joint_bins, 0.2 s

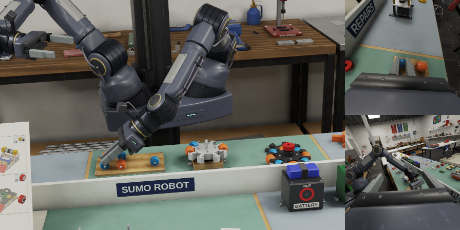R joints -42 -27 -85 105 41 90 74, 306 -362 340, 50 86 -7, 86 -51 -10, 110. L joints -29 72 6 72 49 32 75, 476 -280 40, -6 -79 -62, -100 8 0, 15. Torso joints 524. Base. Camera 1892 -384 717, -91 20 -37, 23 97 -5

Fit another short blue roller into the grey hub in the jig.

128 128 128 128 128 128 128 255 126 123 127 130 128 129 132 24 128 128 128 128
